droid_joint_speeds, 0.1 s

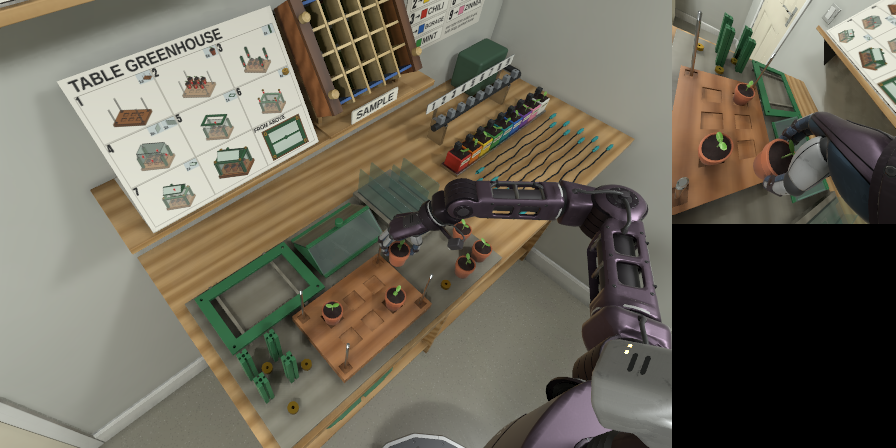R joints 90 66 -96 110 89 -48 -2, 489 -199 157, -1 0 -100, 71 71 0, 43, tips 12 11 104, 20 67 105, 5 66 105, -9 35 48, -18 35 43. Torso joints 704. Base. Camera 202 249 926, 45 -40 -80, -65 -76 2

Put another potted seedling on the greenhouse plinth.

[-0.12, -0.58, 0.00, 0.04, -0.61, 0.01, 0.85, 0.65, 0.000, 0.000, 0.000, 0.000, 0.000, 0.000, 0.000, 0.000, 0.000, 0.000, 0.000, 0.000, 0.000, 0.000, 0.000, 0.000, 0.000, 0.000, 0.00]
